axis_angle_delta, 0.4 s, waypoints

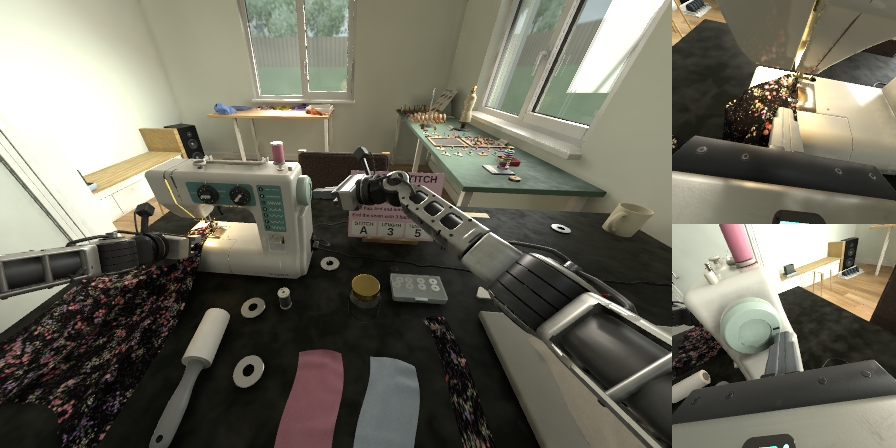R 650 108 212, 33 91 -26, 94 -34 0, 0. L 573 445 94, 87 0 -50, -3 -100 -5, 0. Base. Head 6 34. Camera 128 8 478, 82 8 -56, 10 -99 0

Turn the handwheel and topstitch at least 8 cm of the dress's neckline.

right position: -2.0 0.4 3.7; rotation: 0.50 -0.27 -0.82 0.3; gripper: 0.0
left position: 0.2 0.1 -0.2; rotation: -0.31 0.94 -0.14 0.2; gripper: 0.0
base: 0.0 0.0 0.0
head: 0.0 -0.1
